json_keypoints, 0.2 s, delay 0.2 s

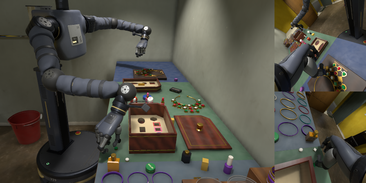R 560 -525 810, -3 -5 -100, -33 -94 6, 16, tips 17 25 106, 17 68 108, 6 44 74, -10 40 66, -21 39 60. L 406 392 938, -1 -5 -100, 10 99 -5, 16, tips 17 -25 106, 17 -69 107, 6 -43 74, -10 -40 66, -22 -39 60. Base. Camera 807 -1054 1290, -25 89 -39, 96 28 2
{"right": {"points": [562.7, -519.4, 929.5, 565.6, -508.7, 808.7, 553.8, -542.2, 810.7], "thumb": [17.0, 25.4, 106.4], "index": [17.2, 68.4, 107.6], "middle": [6.4, 43.6, 74.0], "ring": [-9.6, 40.1, 66.4], "little": [-21.2, 38.6, 59.5]}, "left": {"points": [407.2, 398.1, 1058.1, 408.3, 410.2, 937.3, 404.6, 374.4, 939.1], "thumb": [17.3, -25.0, 106.1], "index": [17.1, -68.6, 107.4], "middle": [6.2, -43.5, 74.5], "ring": [-10.3, -40.5, 66.1], "little": [-21.6, -38.7, 59.6]}, "base": [0.0, 0.0, 0.000]}

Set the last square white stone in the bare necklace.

{"right": {"points": [569.9, -532.8, 908.6, 575.0, -523.0, 787.8, 558.4, -554.6, 789.8], "thumb": [16.9, 25.3, 106.4], "index": [17.3, 67.9, 107.4], "middle": [6.4, 43.2, 73.6], "ring": [-9.6, 40.1, 66.5], "little": [-21.0, 39.1, 59.2]}, "left": {"points": [407.1, 398.3, 1057.9, 408.1, 410.4, 937.1, 404.5, 374.5, 938.9], "thumb": [17.3, -24.8, 106.2], "index": [17.0, -68.4, 107.4], "middle": [6.1, -43.5, 74.1], "little": [-21.3, -38.7, 59.7]}}
